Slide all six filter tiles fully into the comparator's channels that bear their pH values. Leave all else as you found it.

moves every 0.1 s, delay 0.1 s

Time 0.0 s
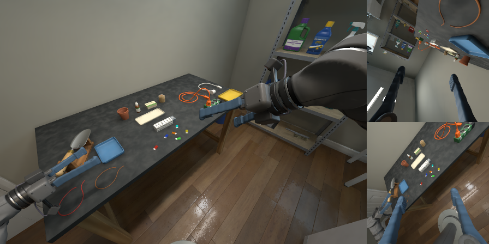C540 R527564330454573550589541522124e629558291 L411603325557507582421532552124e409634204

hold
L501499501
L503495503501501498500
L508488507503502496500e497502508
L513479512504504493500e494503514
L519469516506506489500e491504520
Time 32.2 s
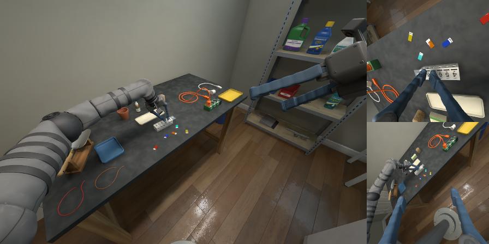C540 R557547328454573550589541522124e644553266 L473627407530592524409535480008e406568323

L494497462496517511500
L490503455496517512500
L488509451495518512500
L486514448495519511500
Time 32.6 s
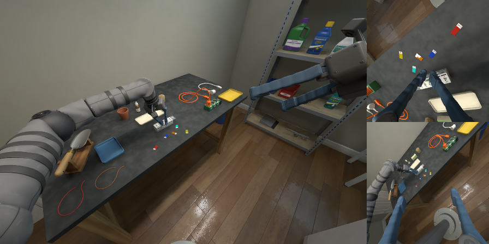C540 R557547328454573550589541522124e644553266 L471627393521597515402522500008e402565322

L486517448495519511500e483498491
L485519451495520511500e485499492
L486520455495519511500e490500494
L488519462495518510500
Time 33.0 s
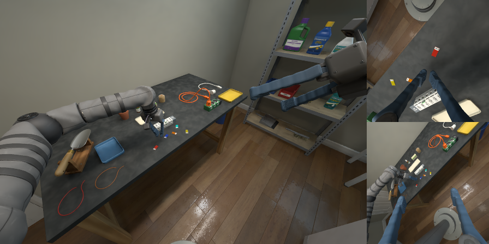C540 R557547328454573550589541522124e644553266 L466633376510599507403509523008e395565318

L490517468495516508500
L493512478496512506500
L495509487497508504500
L498504494
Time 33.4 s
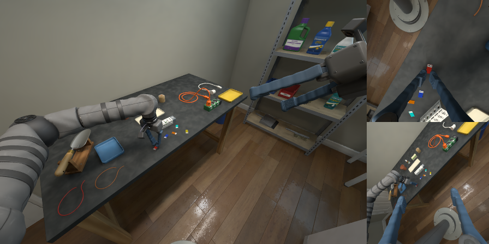C540 R557547328454573550589541522124e644553266 L462638365502600501408501540008e393566317

L500502498499502501500
hold
L500500500
hold
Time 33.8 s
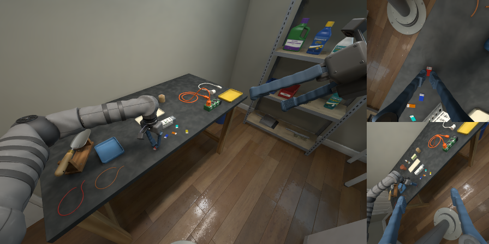C540 R557547328454573550589541522124e644553266 L462639364500600500409500542008e393566317

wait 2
L499502501
L498505501500499500500
L498507501
L499507501500498500500
L500507500
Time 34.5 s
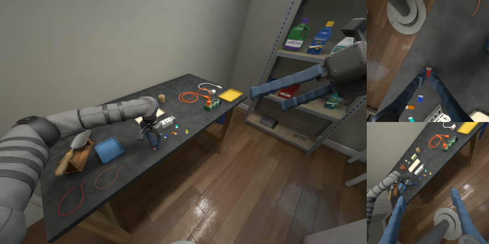C540 R557547328454573550589541522124e644553266 L461641364500600500409500542008e393567317

L501507500
L500507500
L500507500500499500500
L500506500500492500500
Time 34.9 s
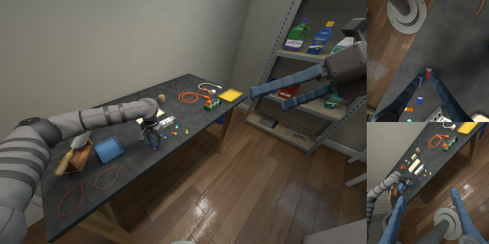C540 R557547328454573550589541522124e644553266 L462642365500600500409500541008e393568317

L500506500500485500500
L504506501500480501500
L509506503500478501500
L516506507500477500500
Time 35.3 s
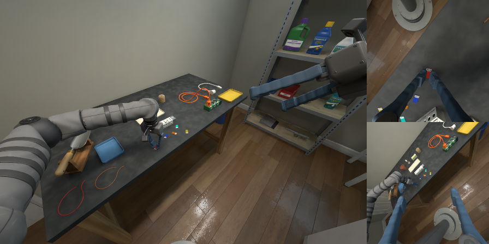C540 R557547328454573550589541522124e644553267 L462643365500600500403500523008e394568317

L522506509500477500500
L525506511500477500500
L526506511499477500500
L526506511499477500500
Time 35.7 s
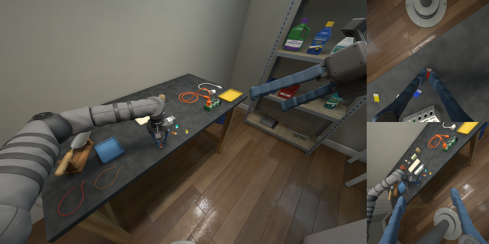C540 R557547328454573550589541522124e644553267 L470642369500600500400500495007e400566321

R500500501 L527506511500477500500
L527506511500477500500
L527506511500477500500
L527506509500477500500
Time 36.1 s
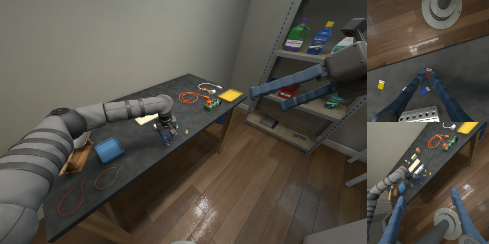C540 R557547328454573550589541522124e644553267 L479642373500600500406500467007e410565325

L527506507500478500500
L527506501500478500500
L526507495500477500500
L522507490500477500500e515495504
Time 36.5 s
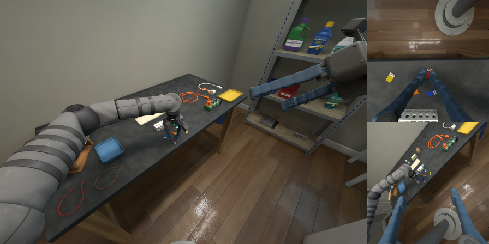C540 R557547328454573550589541522124e644553267 L488642375500600500418500442008e419564328

L516506489500478500500
L509505491500485500500
L505503494
hold
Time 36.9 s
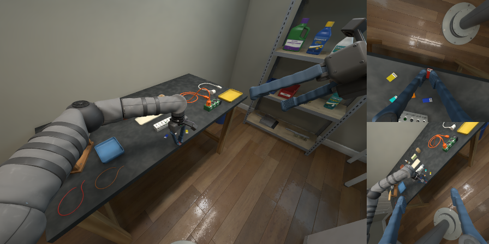C540 R557547328454573550589541522124e644553267 L493642372499600500434500425008e424561329

hold
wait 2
L502503498
L502503497500501500500
L503503497500502500500
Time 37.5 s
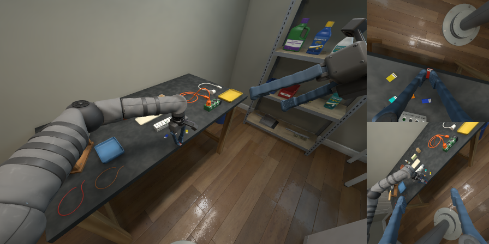C540 R557547328454573550589541522124e644553266 L493642372500600500434500425008e424561329

L503503497500503500500
hold
L502502498
L501498498
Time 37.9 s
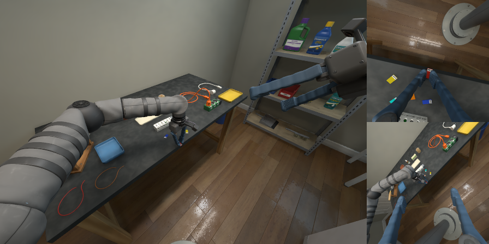C540 R557547328454573550589541522124e644553266 L494642371500600500432500426008e424561329

L501494499500500500505
L501490499503498500500
L502489499506496500500
L504490497509493500500
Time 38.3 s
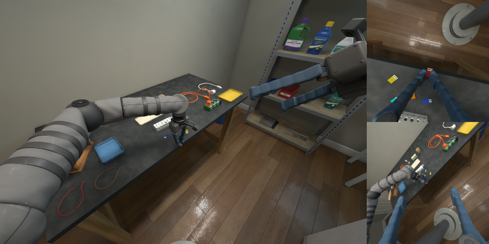C540 R557547328454573550589541522124e644553266 L494641371500600501433500426009e424560329

L505491497512492500500
L506491497515490500500
L506493496516490500500
L507493496517489500500
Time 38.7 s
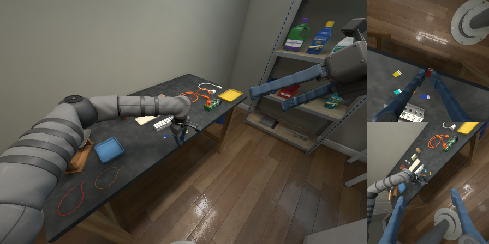C540 R557547328454573550589541522124e644553266 L496637370499599515440511421013e421556329

L507494495518488500500
L508495495519488499500
L509497494519489498500
L508498494519489497500
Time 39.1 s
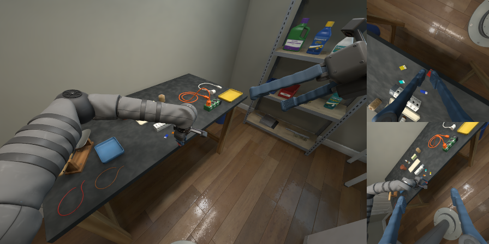C540 R557547328454573550589541522124e644553266 L499635368496593536452530417013e422552329

L509499495519489497500
L508501495520489497500
L508502495520490496500
L507503495520491496500
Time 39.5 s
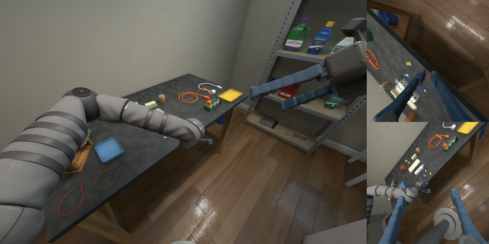C540 R557547328454573550589541522124e644553266 L502635366492582557465551422013e428551330

L506503497520491495500
L505505498520491495500
L503506498520492494500
L502507499521493494500
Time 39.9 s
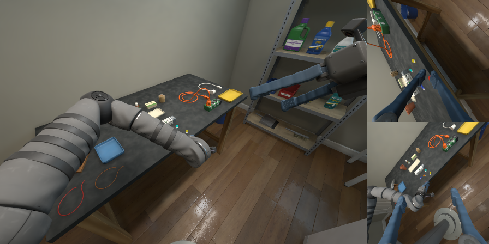C540 R557547328454573550589541522124e644553266 L504636365489566574477571434013e438555330

L501507501521493494500
L500507502521493495500
L499507503521494495500
L498507503522494495500
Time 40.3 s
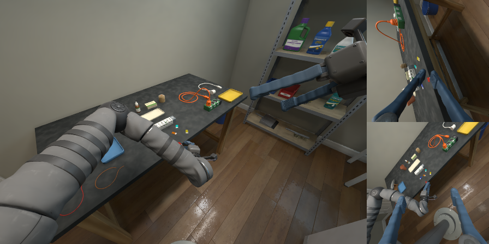C540 R557547328454573550589541522124e644553266 L504638365486546588488587452013e446564330

L496506503522493495500e516538491
L496506502521492496500
L496505502519492497500
L497504501515493498500
